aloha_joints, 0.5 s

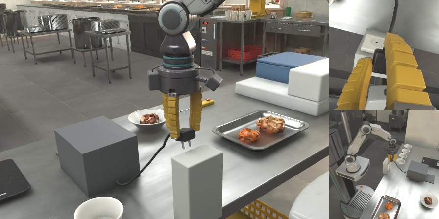R joints -31 27 101 52 0, 416 216 205, 1 0 -100, 52 -86 0, 40. Torso joints 504. Camera -113 642 513, 76 -55 -35, -60 -80 -5
[-0.543, 0.476, 1.758, 0.901, -0.001, 0.40, 0.504]

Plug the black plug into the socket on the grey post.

[-0.559, 0.488, 1.791, 0.859, 0.029, 0.31, 0.504]
